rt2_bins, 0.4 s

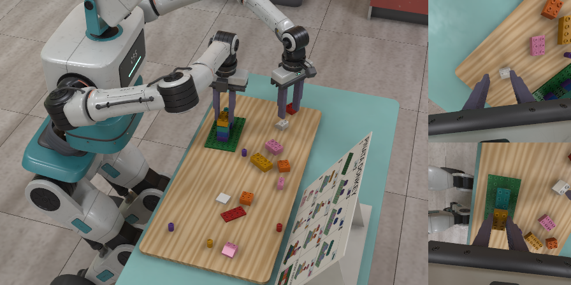R 392 67 99, 0 0 -100, 100 0 0, 30. L 573 171 75, 0 0 -100, -61 -79 0, 49. Base. Camera 733 -1436 1348, -18 73 -66, 97 24 0

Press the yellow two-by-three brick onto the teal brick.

0 127 125 118 128 128 128 214 128 128 128 128 128 128 156 128 128 128
